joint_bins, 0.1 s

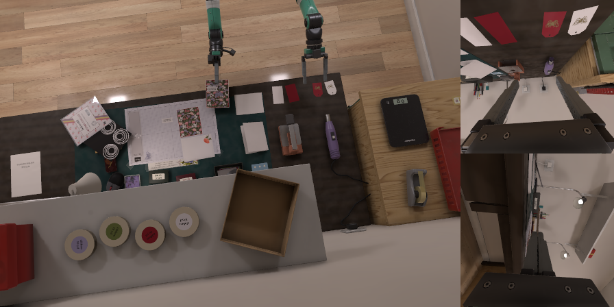R joints 2 -1 56 7 37 84, 439 -235 30, 99 -11 1, -1 1 100, 0. L joints 0 13 99 0 -54 0, 535 199 131, 84 0 -54, 0 100 0, 80. Torso joints 340. Base. Camera 1057 -239 1533, -17 1 -98, 14 99 -1

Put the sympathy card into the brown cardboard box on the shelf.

123 127 141 149 130 101 1 128 128 128 128 128 128 255 128 128 128 128
